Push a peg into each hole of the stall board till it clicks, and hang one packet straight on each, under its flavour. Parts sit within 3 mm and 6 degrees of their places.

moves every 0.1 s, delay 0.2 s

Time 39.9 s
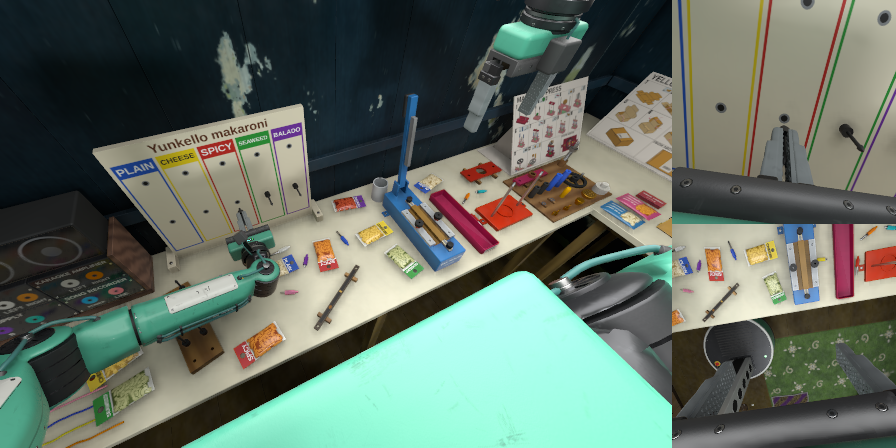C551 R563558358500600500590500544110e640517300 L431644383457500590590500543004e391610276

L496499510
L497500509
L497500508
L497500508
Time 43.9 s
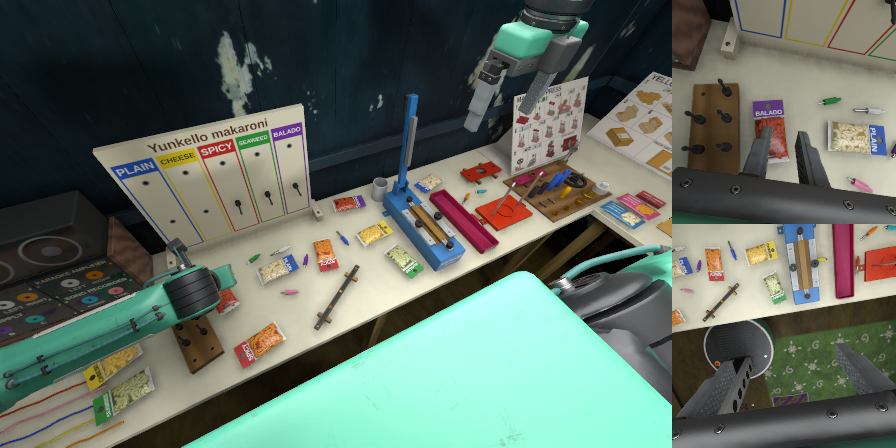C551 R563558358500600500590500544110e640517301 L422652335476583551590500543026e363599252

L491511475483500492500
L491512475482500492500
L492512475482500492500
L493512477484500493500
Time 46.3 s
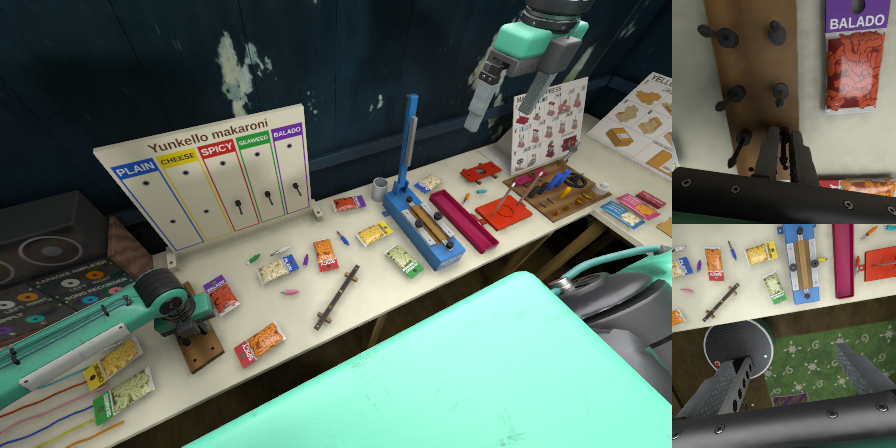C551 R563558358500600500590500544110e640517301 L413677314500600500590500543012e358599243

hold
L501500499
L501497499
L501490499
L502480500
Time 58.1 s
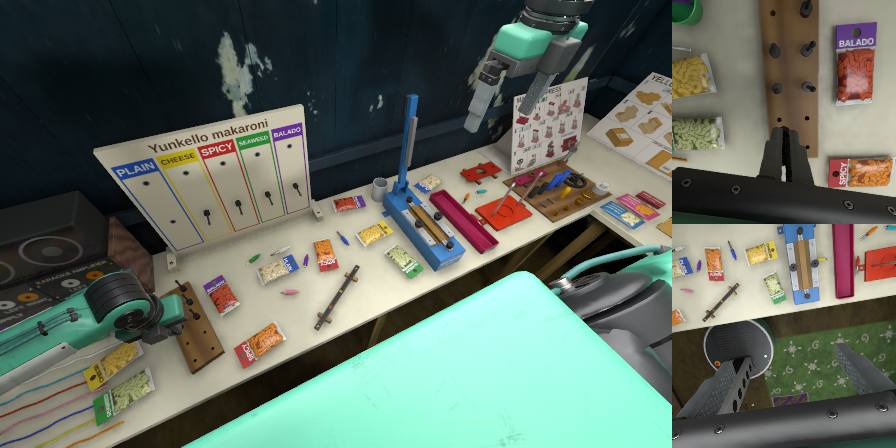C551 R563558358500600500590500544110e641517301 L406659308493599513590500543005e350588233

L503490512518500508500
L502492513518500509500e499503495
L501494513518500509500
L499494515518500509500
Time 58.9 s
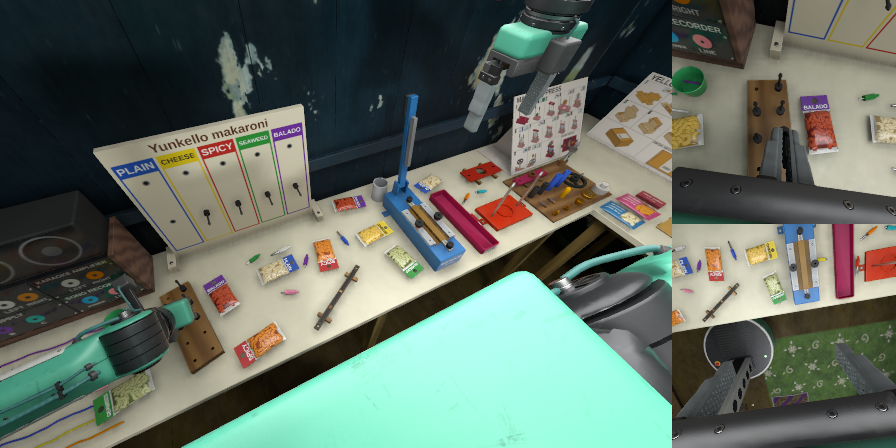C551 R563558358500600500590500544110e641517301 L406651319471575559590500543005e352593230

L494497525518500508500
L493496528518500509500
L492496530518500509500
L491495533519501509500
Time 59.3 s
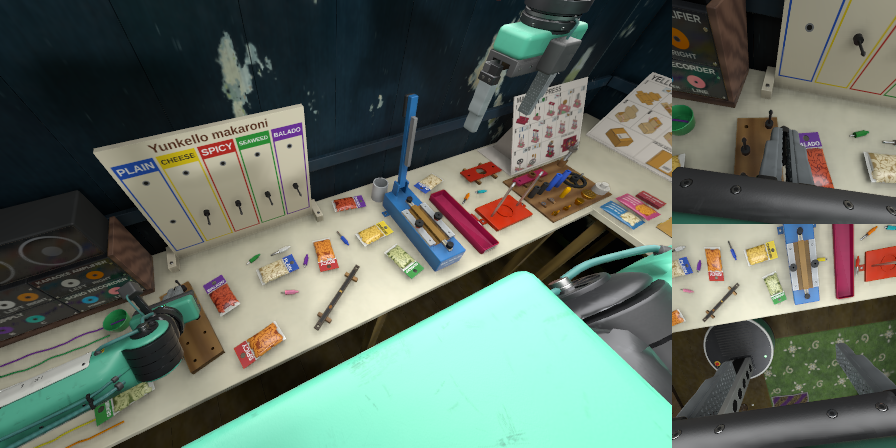C551 R563558358500600500590500544110e641517301 L403650329464554576590500543005e354599230

L490494535519500509500
L490493537518500508500
L489491540517500508500e511507521
L489492539514500507500e511505523
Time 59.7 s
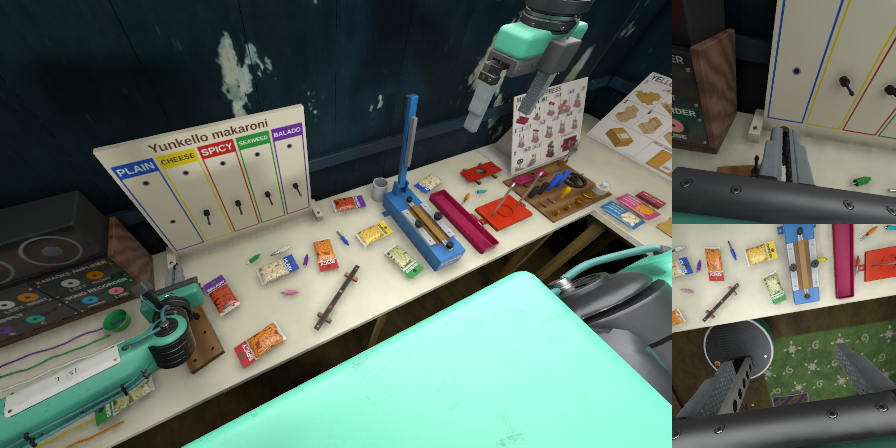C551 R563558358500600500590500544110e641517301 L398648343458527587590500543005e359605234

L490493534511500506500e510504521
L493496525507500504500e508503516
L495497516504500502500
L497498508
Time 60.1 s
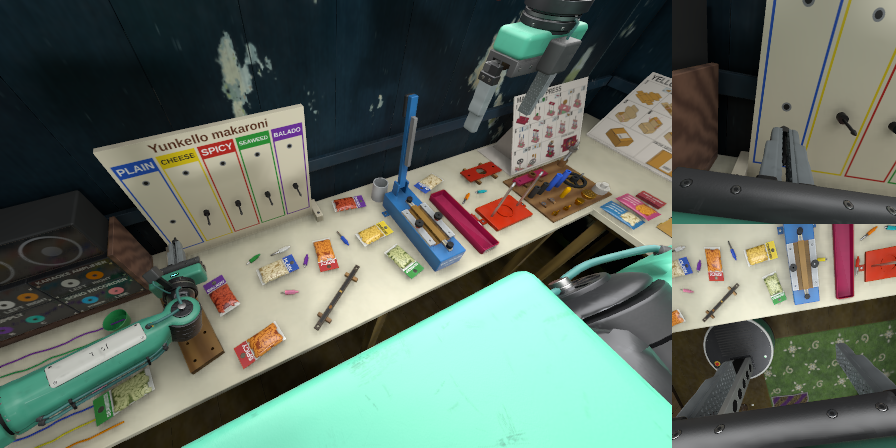C551 R563558358500600500590500544110e641517301 L394645357457506590590500543005e363608242

L500499503
hold
hold
hold
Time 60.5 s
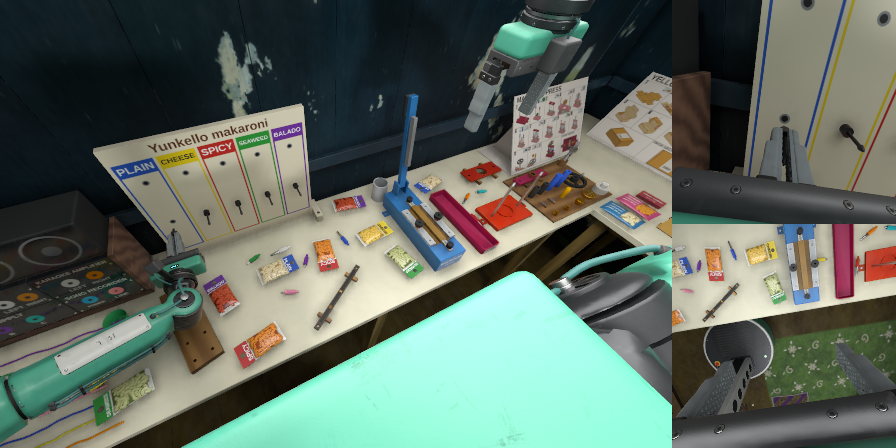C551 R563558358500600500590500544110e641517301 L391644363457500590590500543005e365608245

L500500503
L498500506
L497499509
L496499511
L496499511
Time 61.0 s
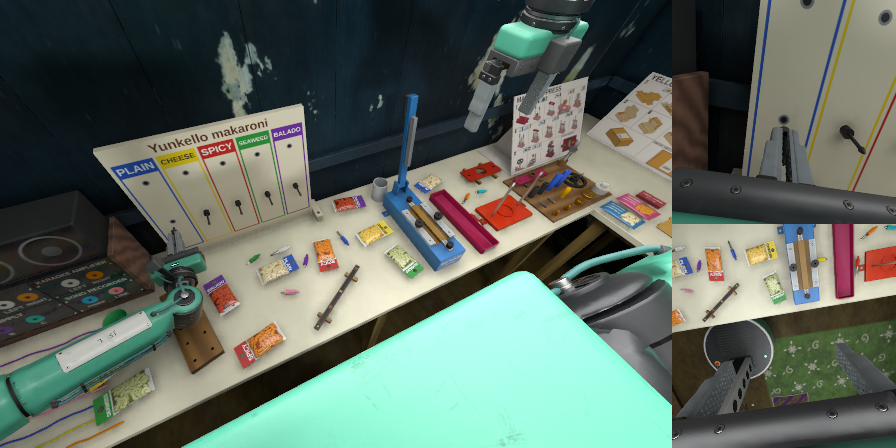C551 R563558358500600500590500544110e641517301 L391644365457500590590500543005e365608246

L497500509
L497500508
L497500508
L497500508
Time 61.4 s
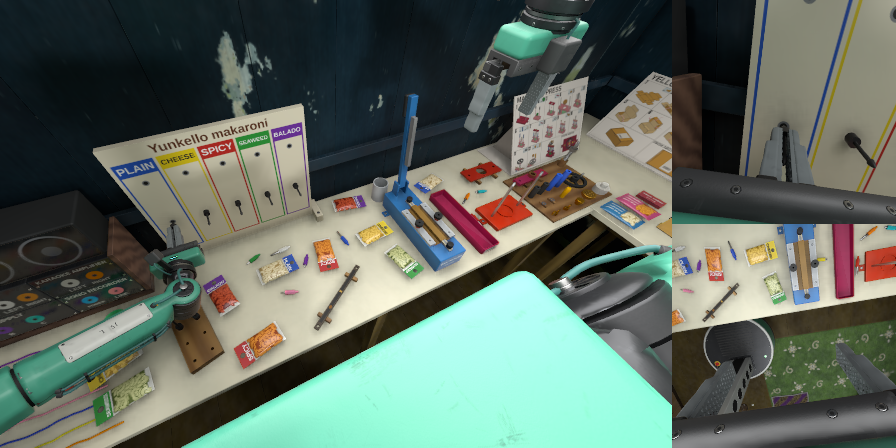C551 R563558358500600500590500544110e641517301 L389643369457500590590500543005e366608248

L497500509
L497500508
L497500508
hold
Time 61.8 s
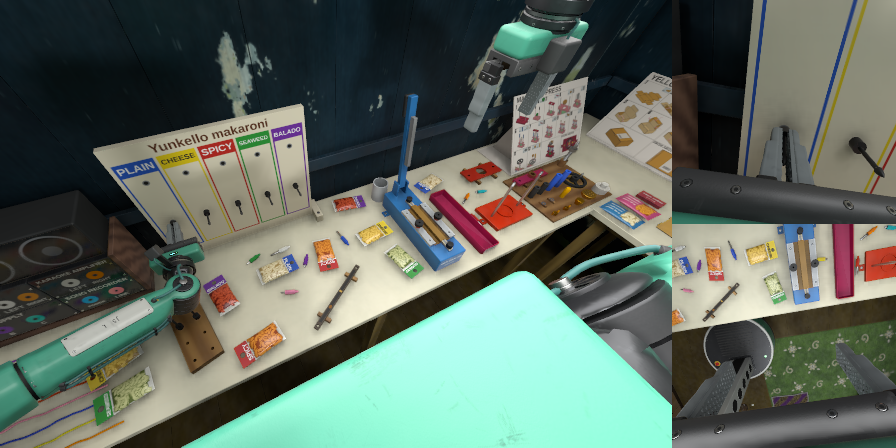C551 R563558358500600500590500544110e640517301 L387644372457500590590500543005e366608250

hold
hold
L500500503
L501500500500500500521
hold
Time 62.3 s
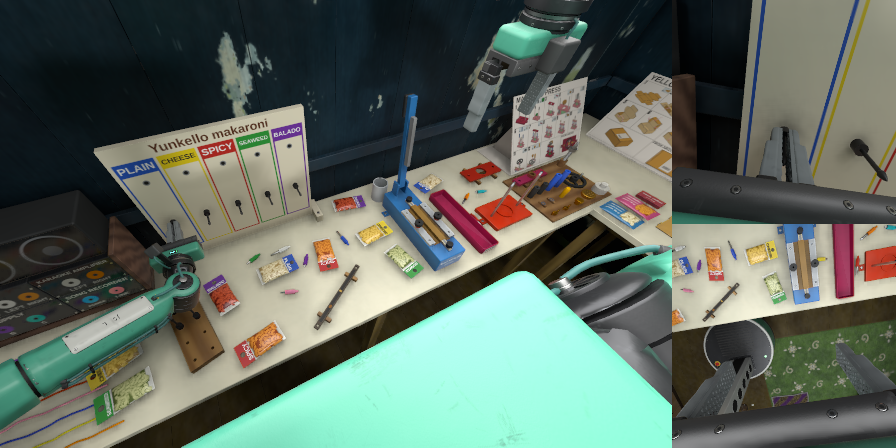C551 R563558359500600500590500544110e640517301 L387644374457500590590500543005e367608251

hold
hold
L502499497
L504499494
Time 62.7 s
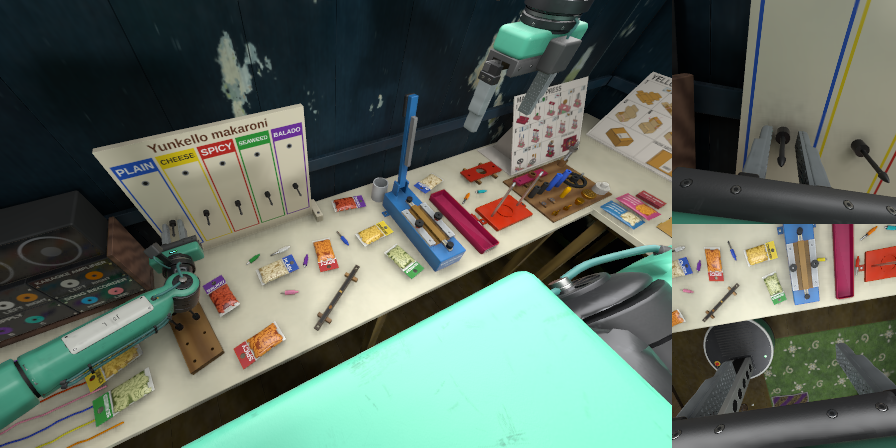C551 R563558358500600500590500544110e641517300 L387644373457500590590500543026e367607250

L506500490
L510500481e496500493
L515500472e494500488
L518501465498500499500e493500483
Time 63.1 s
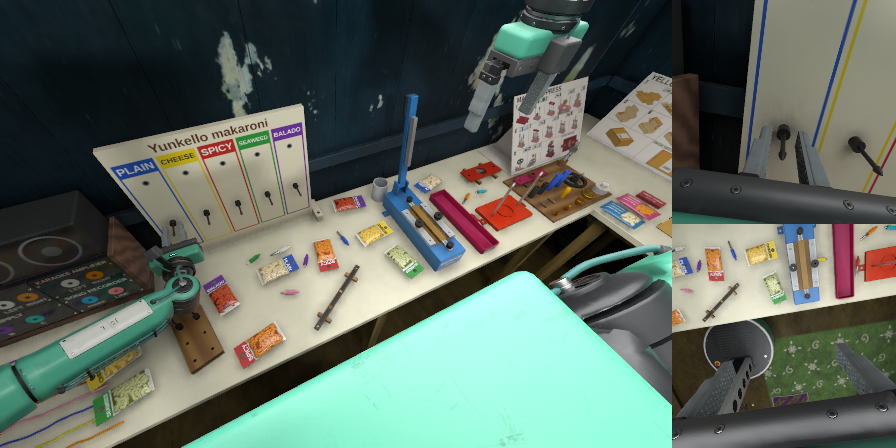C551 R563558358500600500590500544110e641517301 L388643371457500590590500543026e366608249

L518502463495500498500
L515504467491500496500
L512506474488500494500
L509507480485500493500
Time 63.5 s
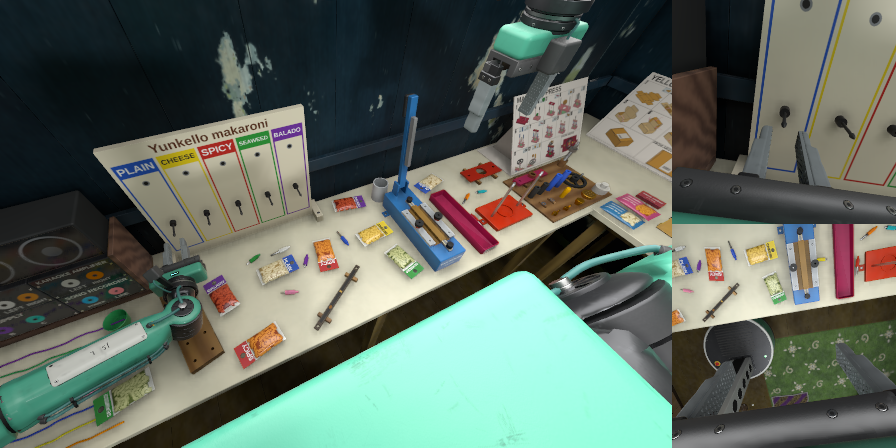C551 R563558358500600500590500544110e641517301 L394644358457504590590500543026e363608242

L507507483483500493500
L506507485483500492500
L506506485483500492500
L506506486483500492500e491483501
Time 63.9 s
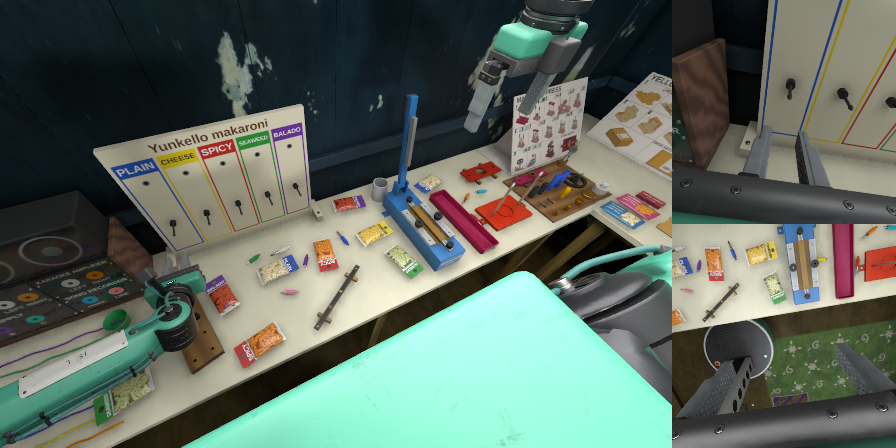C551 R563558358500600500590500544110e641517301 L397647348458527587590501543026e360605237

L506506487482500492500
L506506488482500492500
L506506488482500491500
L505507488482500491500
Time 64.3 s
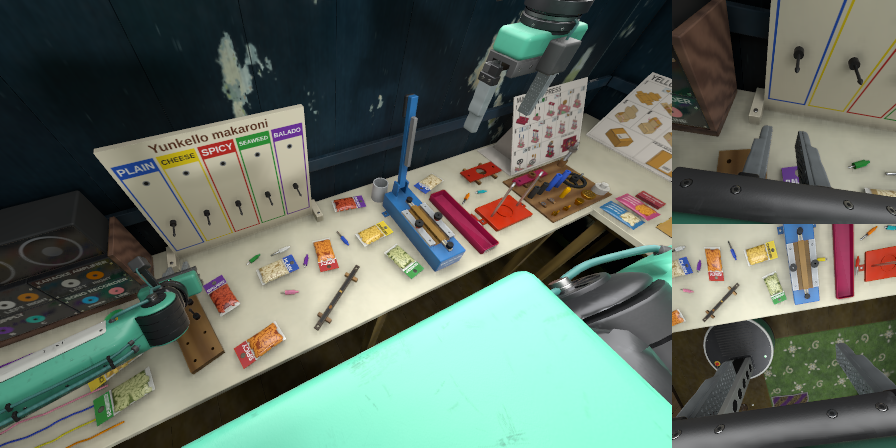C551 R563558358500600500590500544110e641517301 L400650342464555575590501543026e356599238

L505507488483500492500
L506507488483500492500
L506507487482500492500
L506507487482500492500
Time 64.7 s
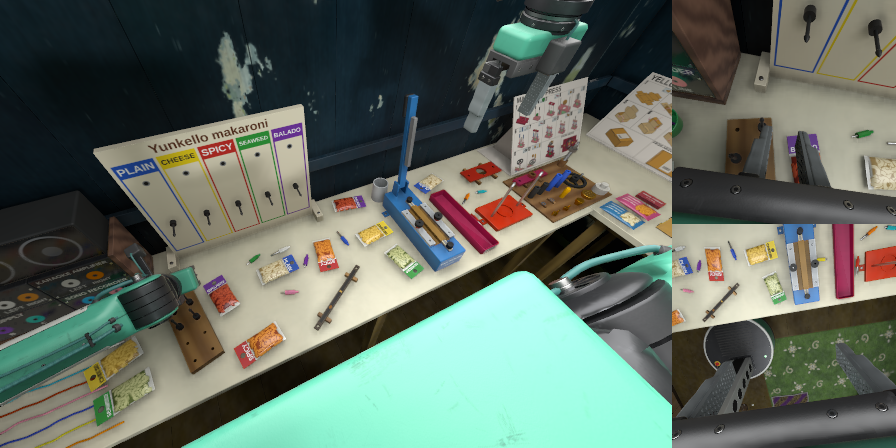C551 R563558358500600500590500544110e641517301 L401652337472576559590500543026e354593240

L506509487482500492500
L506509487482500492500
L505510486482500492500
L505511486483500491500
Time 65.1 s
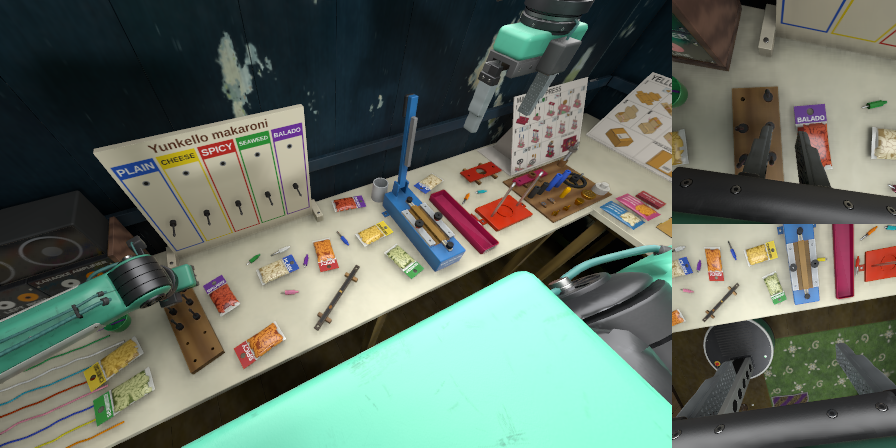C551 R563558358500600500590500544110e641517301 L403655333481590540590500543026e354590243

L505511485483500491500
L505510486484500493500
L505509488486500494500
L504507491490500496500
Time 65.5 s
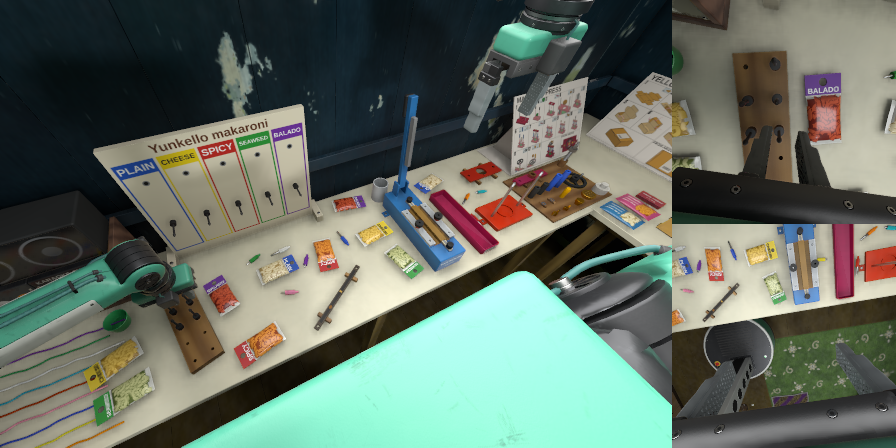C551 R563558358500600500590500544110e641517301 L405660326494599513590499543026e354589245

L503505493494500497500
hold
hold
hold
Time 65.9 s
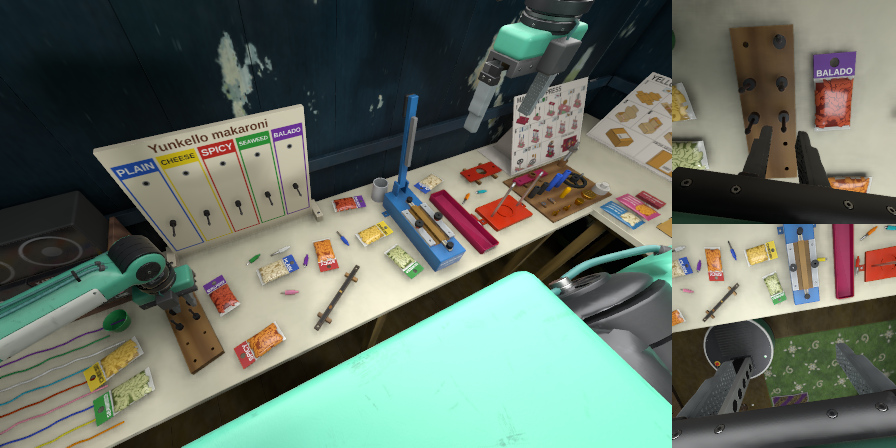C551 R563558358500600500590500544110e641517301 L406663323500600500590500543026e355589247

L502505500
L502511500500500500488
L501520499
L501525500500500501497
L502526499
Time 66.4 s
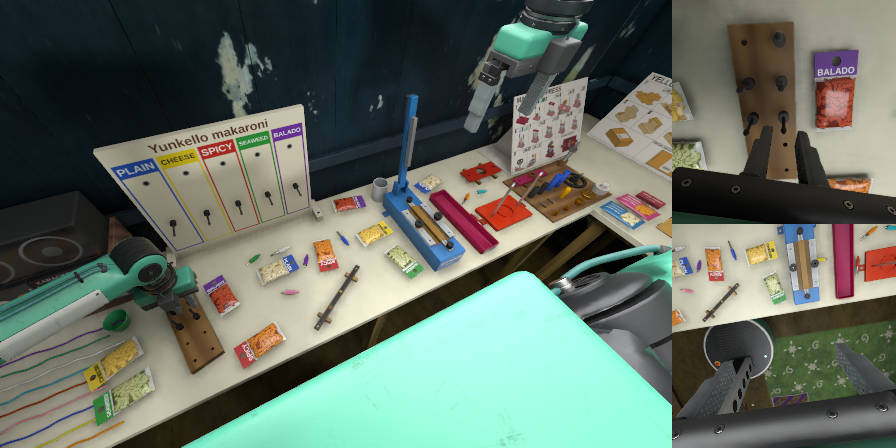C551 R563558358500600500590500544110e641517301 L406665323500600500590499543016e356590247

L501523499
L501516499
L502509499
L502503500500500500500
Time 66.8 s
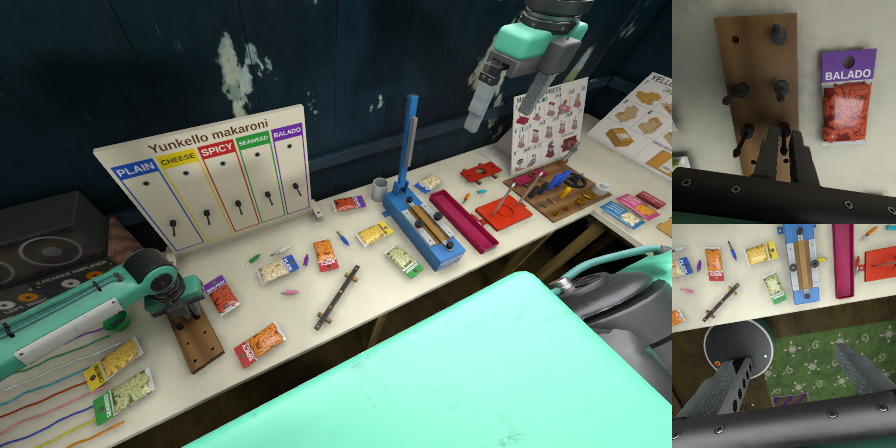C551 R563558358500600500590500544110e641517301 L406674323500600500590500543013e358595248

hold
hold
L501501500500500500488
hold
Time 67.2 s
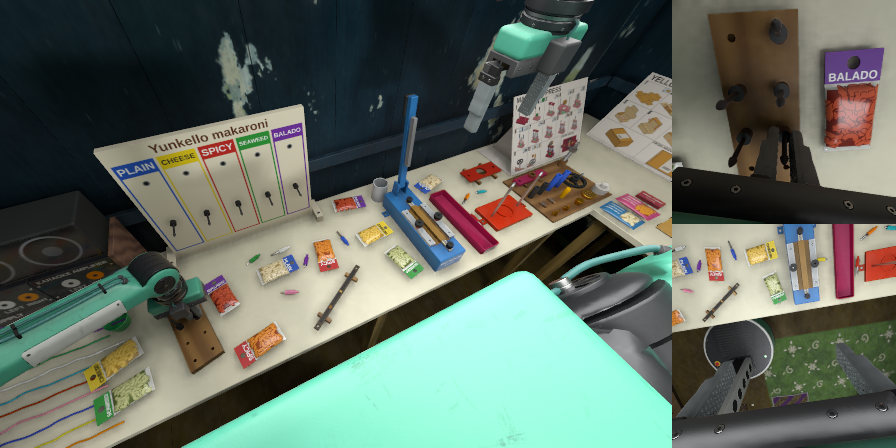C551 R563558358500600500590500544110e641517301 L405677323500600500590500543012e359596248

hold
hold
hold
L501497499
L502491499
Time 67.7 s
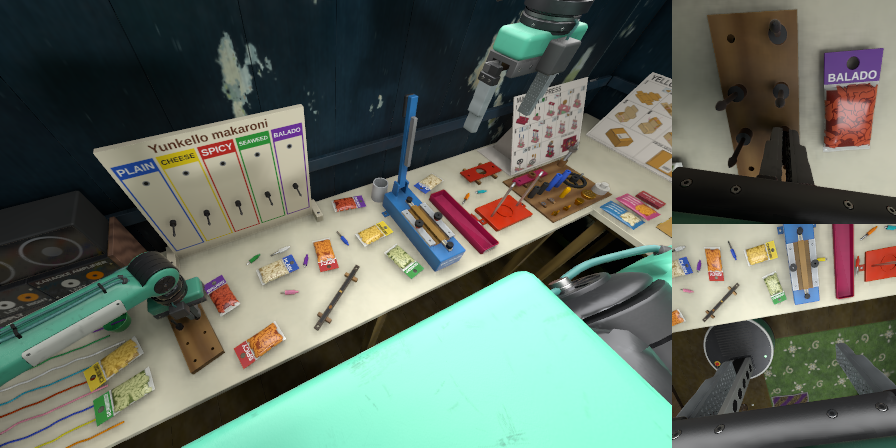C551 R563558358500600500590500544110e641517301 L405677323500600500590500543005e359596248

L502480501e496490502
L504471502501500501500
L508465507504500502500
L514462513507500504500
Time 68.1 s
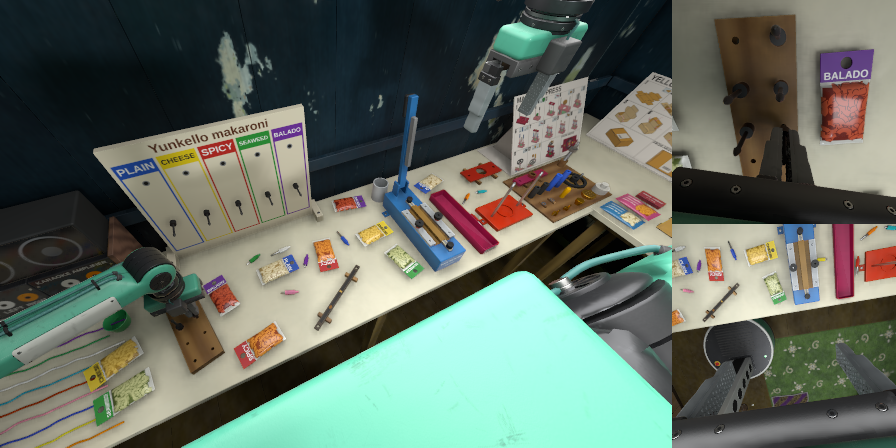C551 R563558358500600500590500544110e641517301 L406673323500600500590500543005e358594248

L520463521511500506500
L526467526515500507500
L530470530517501508500
L532471531518500508500
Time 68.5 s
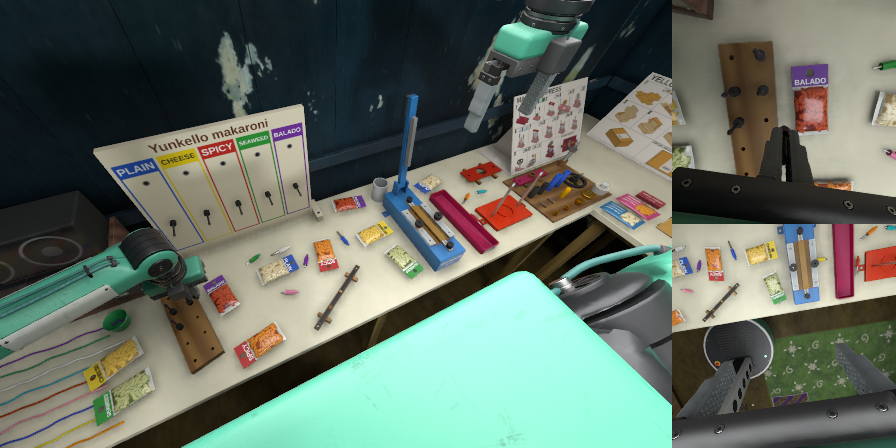C551 R563558358500600500590500544110e641517301 L412656330493599513590500543005e357588252

L532473531518500509500
L532475530518500509500
L532477530518500509500
L532478530518500508500
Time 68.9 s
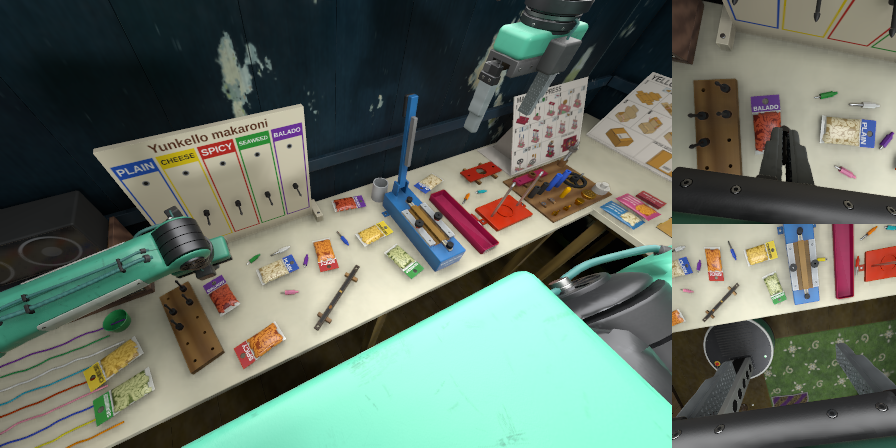C551 R563558358500600500590500544110e641517301 L424644343482591538590501543005e363588263

L532479530518500508500
L532480529518500509500
L532480529518500509500
L532480530518500509500
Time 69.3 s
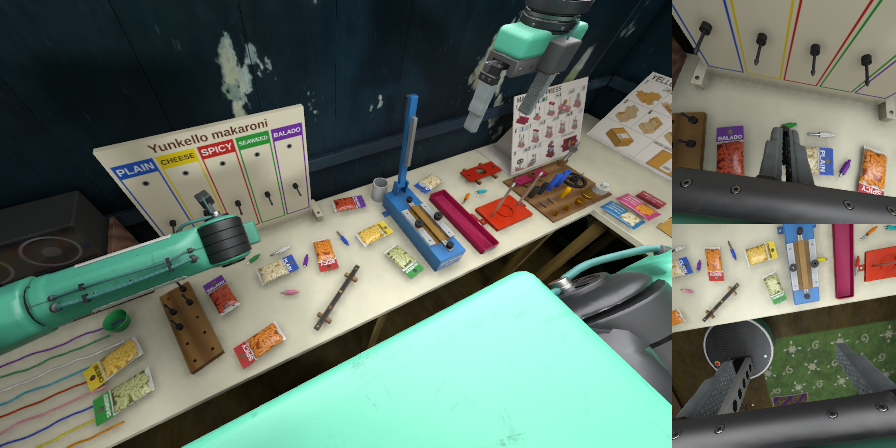C551 R563558358500600500590500544110e640517300 L437634356472575559590500543005e373588276

L531481531518500509500
L531481531519501508500
L531480531519501508500
L531480531518500509500
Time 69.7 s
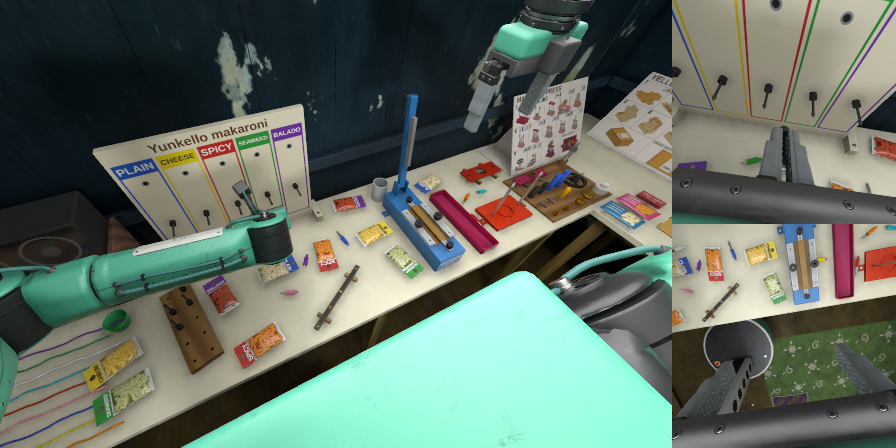C551 R563558358500600500590500544110e640517300 L450626369463553576590501543005e387588287

L531480532518500509500
L531480533518500508500e533494518
L528480534517501508500
L525480534516501508500
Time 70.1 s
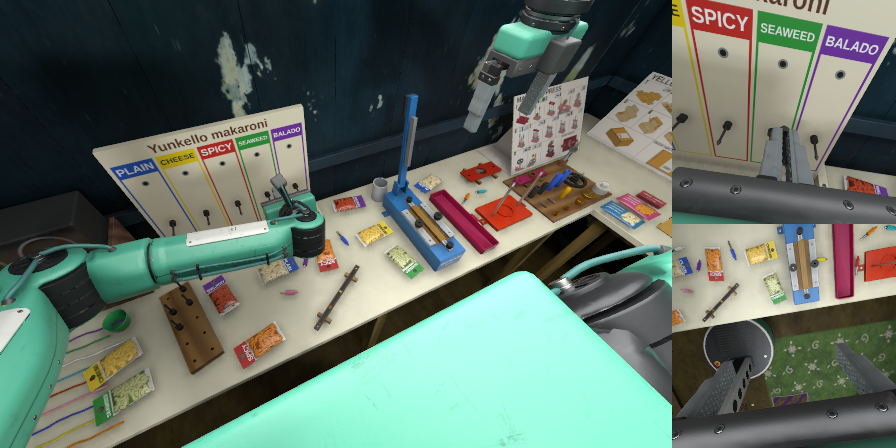C551 R563558358500600500590500544110e640517300 L462618383458527587590500543005e402587297

L518484530513500506500
L512488525509500504500
L505493518505500503500
L500497511
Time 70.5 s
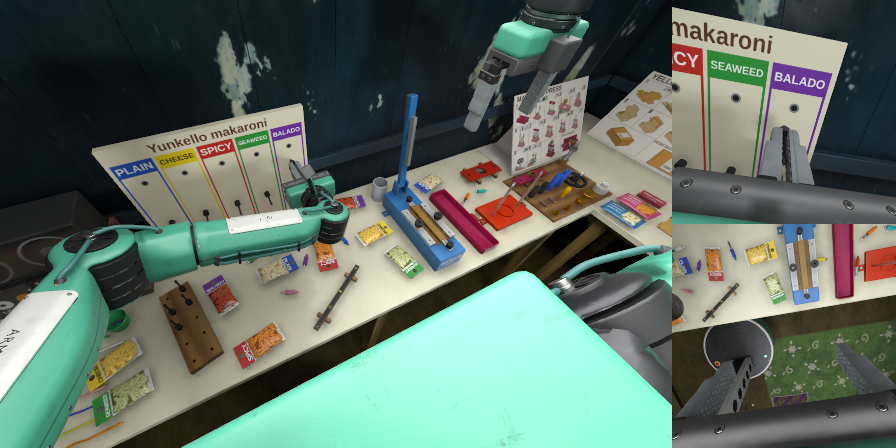C551 R563557358500600500590500544110e640516300 L470610395457505590590500543005e417584303

L499500505
hold
hold
hold
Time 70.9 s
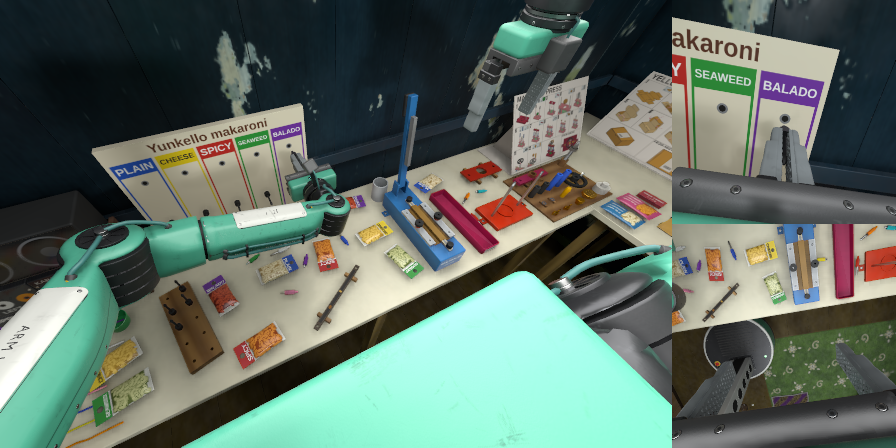C551 R563557358500600500590500544110e640516300 L471608401457500590590500543005e421584304

hold
hold
hold
L502501499
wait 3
L500500503
L498500506
L497500510
L497500512
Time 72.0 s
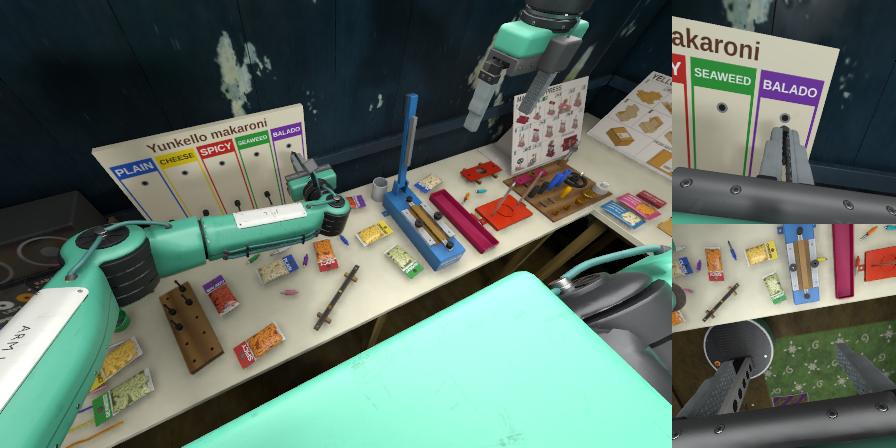C551 R563557358500600500590500544110e640516300 L471608401457500590590500543005e421584304

L497500511
L497500509
L497500508
L498500508500501500500
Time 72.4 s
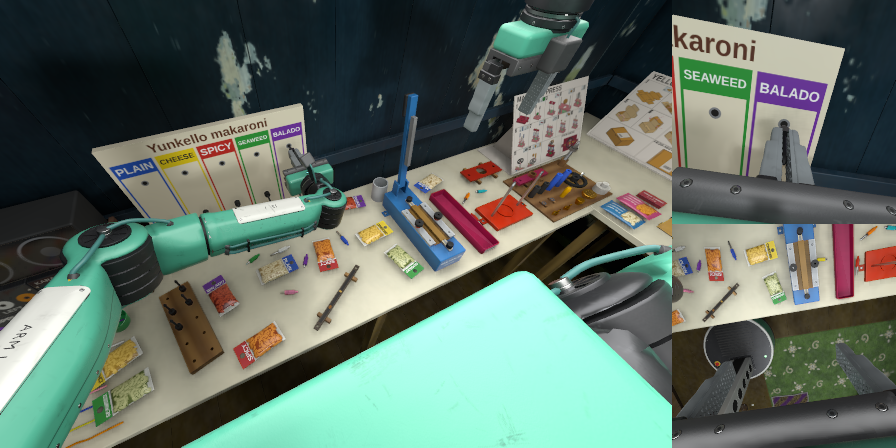C551 R563557358500600500590500544110e640516300 L469608406456500590590500544005e422583304

L497500508
L496500509
L497500508
L497501508
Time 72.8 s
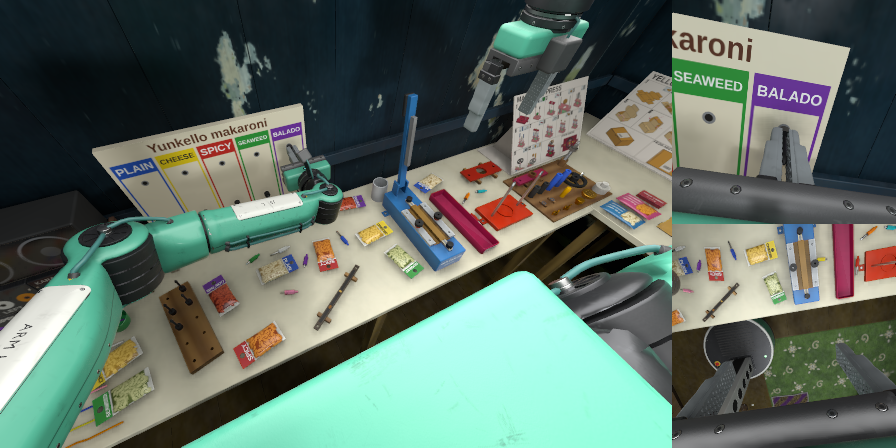C551 R563557358500600500590500544110e640516300 L467608410457501590590500543005e422583305

hold
L498500505
hold
hold
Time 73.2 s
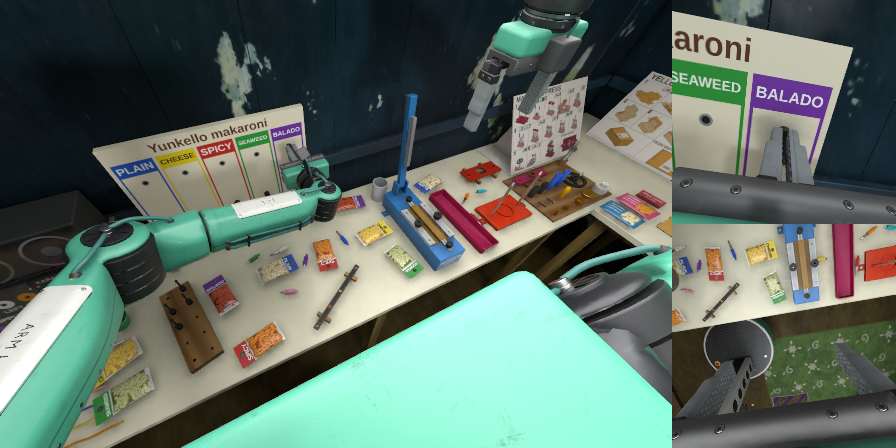C551 R563557358500600500590500544110e640516301 L466608411457500590590500543005e422583305

L499500503
L500500500501500500521
L501500500
hold
L502500498
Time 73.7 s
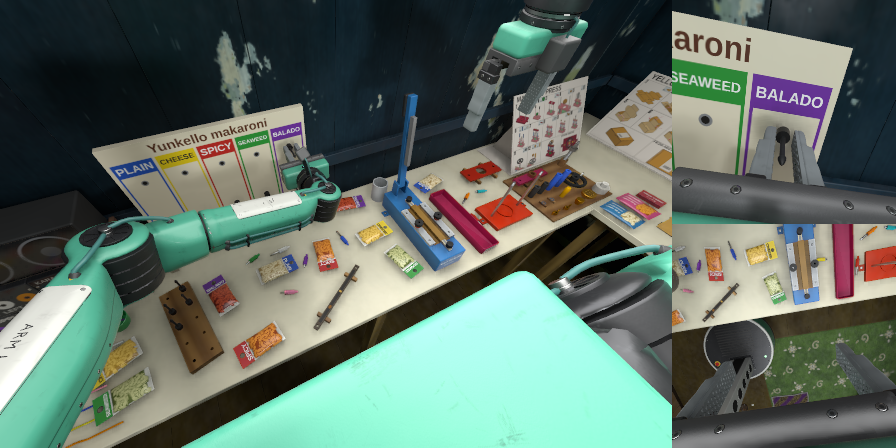C551 R563558358500600500590500544110e640516300 L466608411457500590590500543026e422583305

L503500497
L504500494
L506500490e497498500
L510501481e495500499
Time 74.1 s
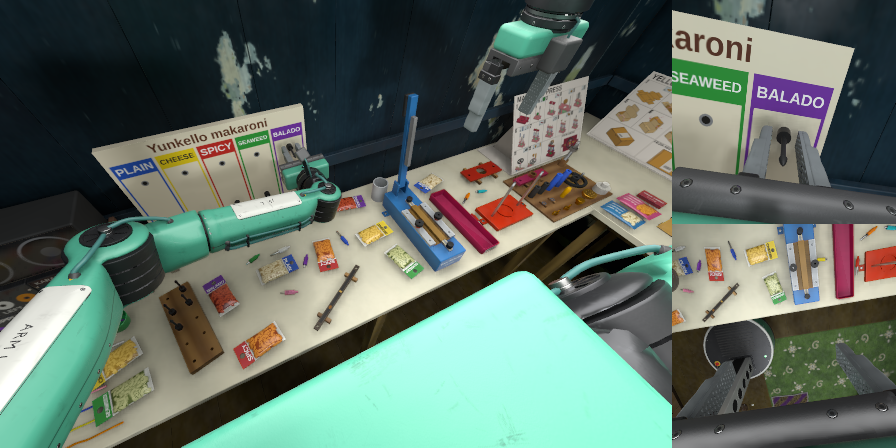C551 R563557358500600500590500544110e640516300 L467608410457500590590500543026e422583305

L514501472499500500500
L512504462497500499500
L507506458495499498500
L496512457491499496500
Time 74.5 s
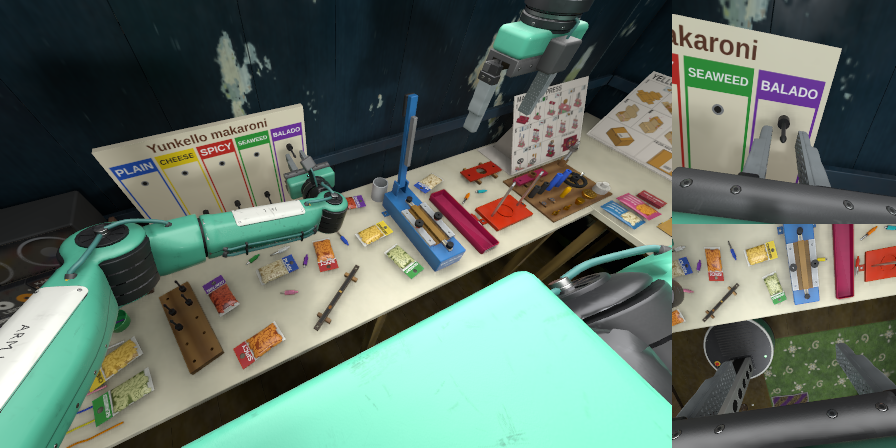C551 R563558358500600500590500544110e640517300 L470609403457500590590500543026e421583304

L485517459488500495500
L476521462485500493500
L471523464483499492500
L468522465483499492500e454504476
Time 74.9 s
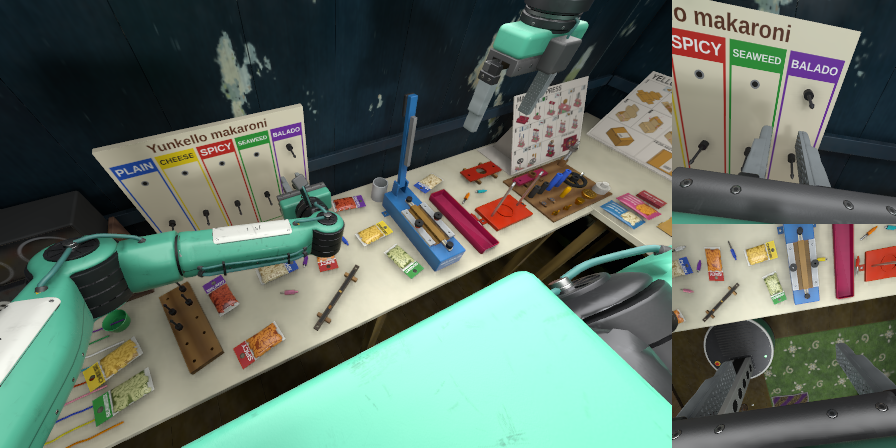C551 R563558358500600500590500544110e640517300 L467614384458516589591500542026e411586301

L468522465483500492500
L468521466482500492500
L467522467482500491500
L467520468482499492500
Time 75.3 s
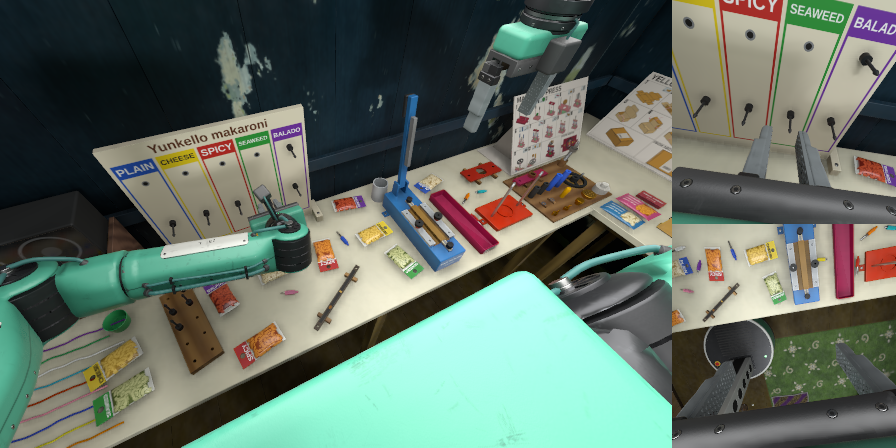C551 R563558358500600500590500544110e640517300 L454623369461542582590500543026e394588292

L467520468482499492500
L468521468482500492500
L467521469483500492500
L467522469483500492500
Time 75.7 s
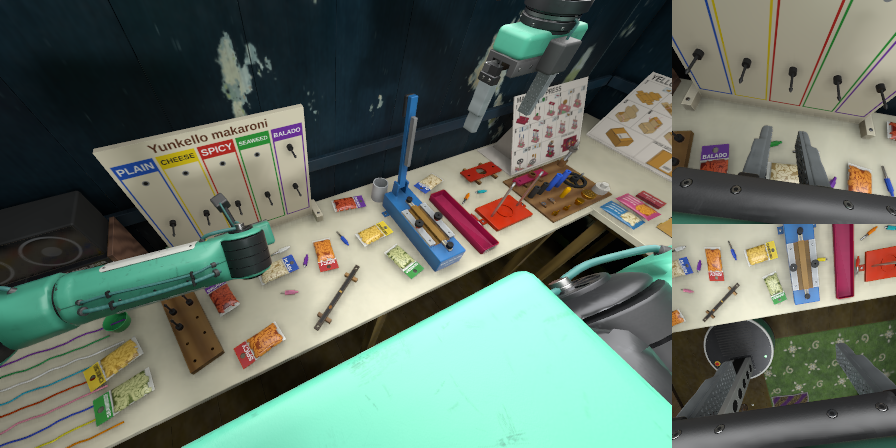C551 R563558358500600500590500544110e640517300 L439632356468566568590500543026e378589280

L467522469482500492500
L468522468482500492500
L468522468482500492500
L467524468482500492500
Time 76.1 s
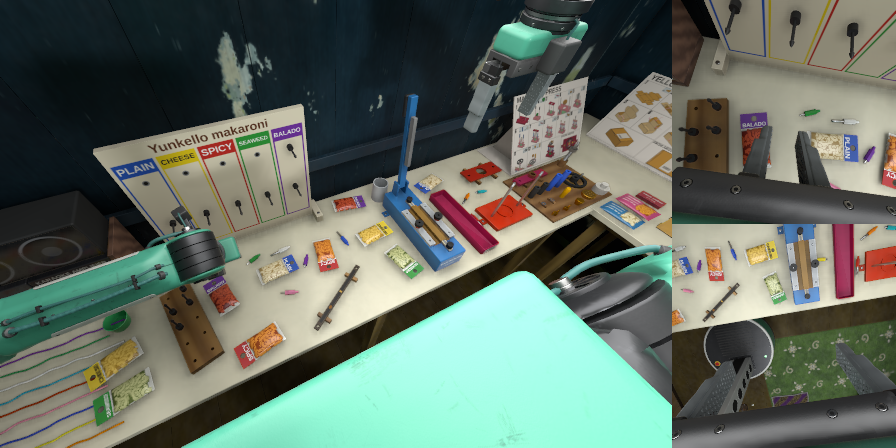C551 R563558358500600500590500544110e641517301 L425641343477584548590500543026e365588266

L467525468482500492500
L468527467483500491500
L469527468483500492500
L472525470484500493500
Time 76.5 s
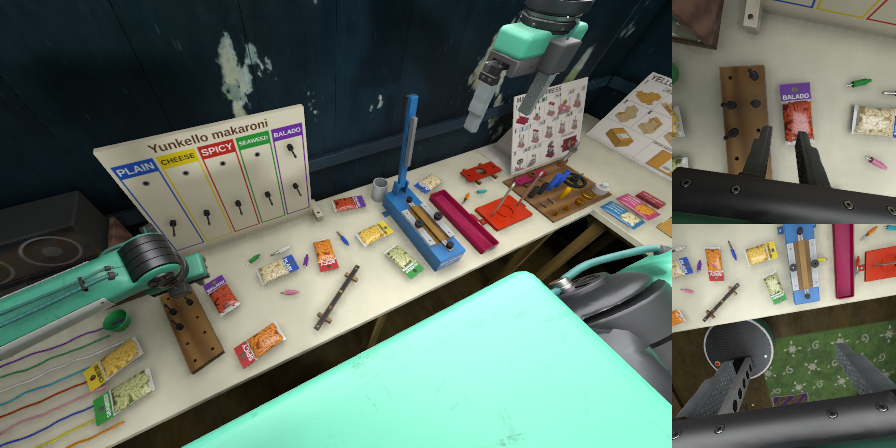C551 R563558358500600500590500544110e641517301 L411651330488596525591500542026e356586251

L476522474486500494500
L483517481490500496500
L490510488494500497500
L497504494497500499500
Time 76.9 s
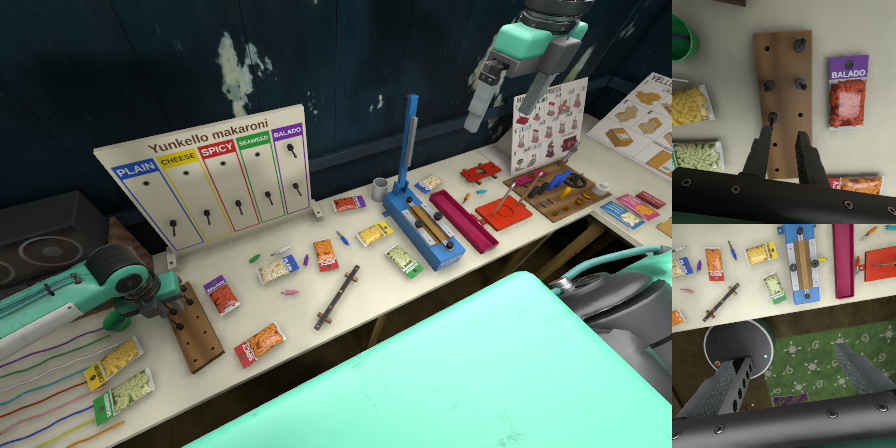C551 R563558358500600500590500544110e641517301 L399661318498600504591500543026e352585241

hold
hold
hold
hold
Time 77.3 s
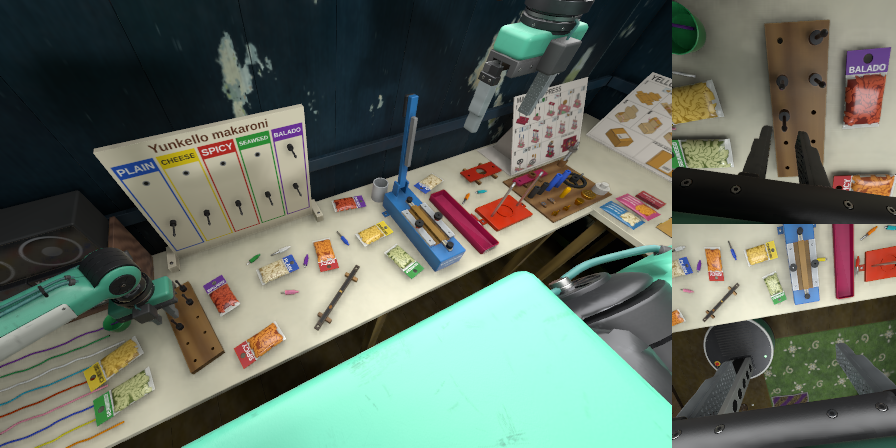C551 R563558358500600500590500544110e641517301 L397663316500600500591500542026e351585239

L501505500
L501511500500500500488
L502520500
L502526500500500500495
L502527499e505510505
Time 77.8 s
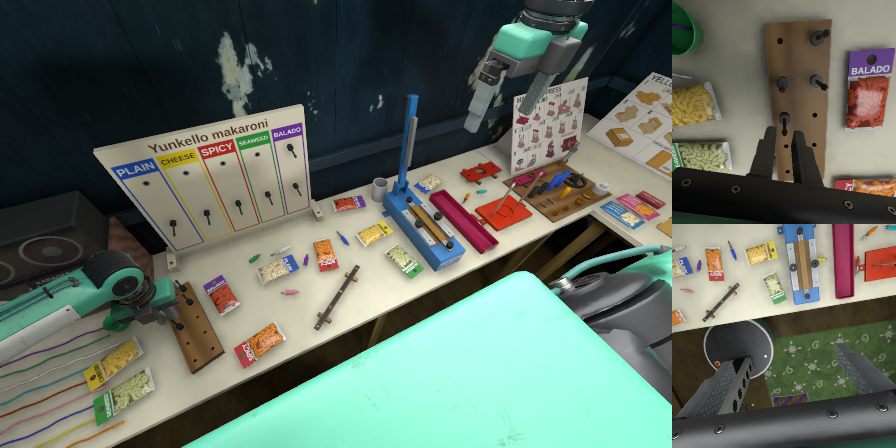C551 R563558358500600500590500544110e641517301 L397666316500600500591500542014e351586239

L501523499
L501515499
L502509499
hold
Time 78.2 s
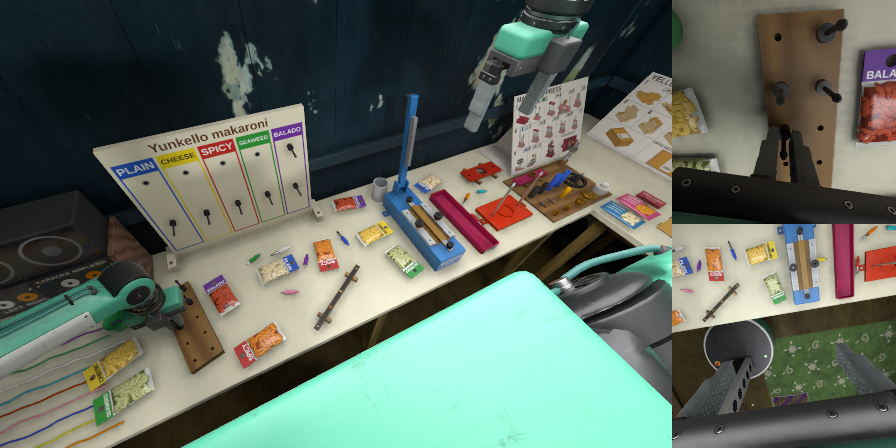C551 R563558358500600500590500544110e641517301 L397675316500600500591500542013e353590240

L502502499500500500488
hold
hold
hold
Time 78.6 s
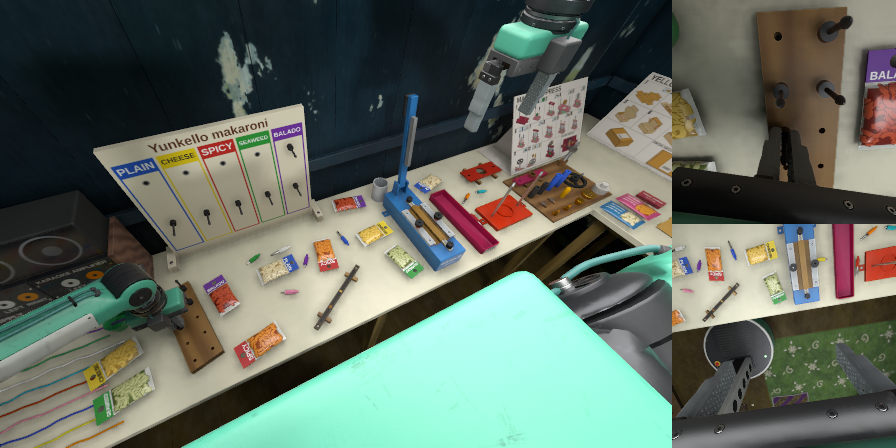C551 R563558358500600500590500544110e641517301 L397677317500600500590500543008e353591241

L501501499
L501497499
L502491499
L502480501501500501500
L503471502
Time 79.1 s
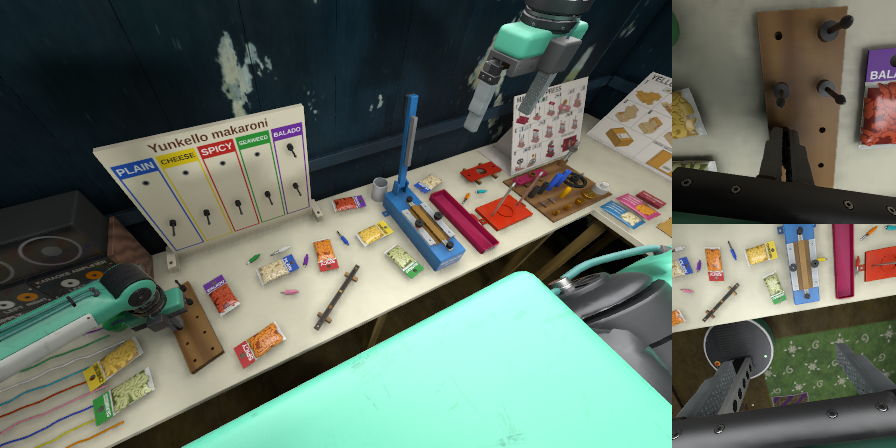C551 R563558358500600500590500544110e641517301 L397676316500600500590500543005e353590240

L508464507504500502500
L513462512507500504500
L520464519511500506500
L524466525515500507500
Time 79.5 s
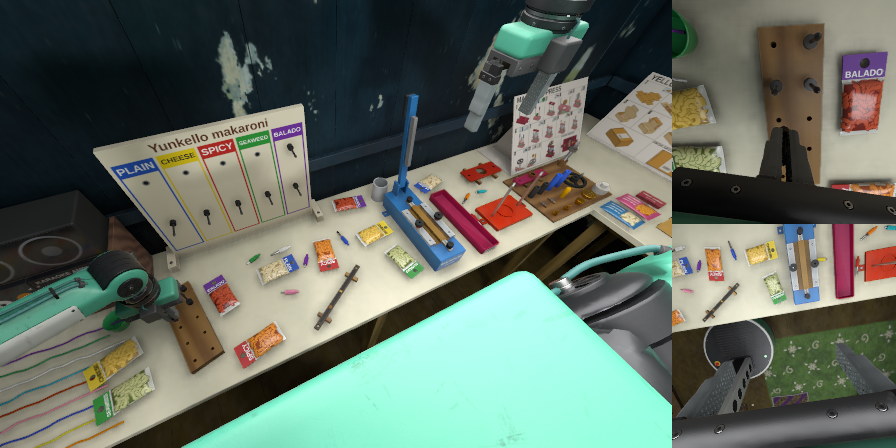C551 R563558358500600500590500544110e641517301 L399663318498600505590500543005e352586240

L527469529517500508500
L528472530518500508500
L528475529518500508500
L526476529518500509500
